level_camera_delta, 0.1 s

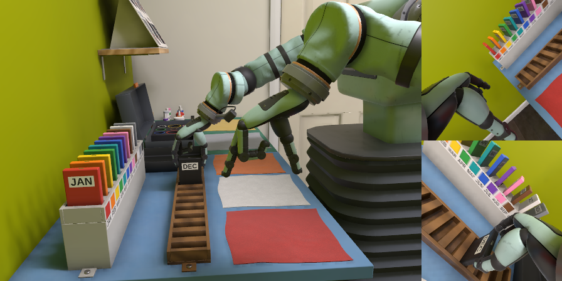R -60 263 820, 0 100 0, -100 0 -5, 33, tips 13 8 105, 13 70 105, 5 37 56. L 66 163 463, 0 100 0, 100 0 5, 61, tips 13 11 103, 13 -89 104, 5 -37 62. Base. Camera 345, -1 25 97, 100 3 0

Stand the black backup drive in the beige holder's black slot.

R499501500500500500485t501521497i502478497m500501497 L500500500t500500500i500500500m500500500
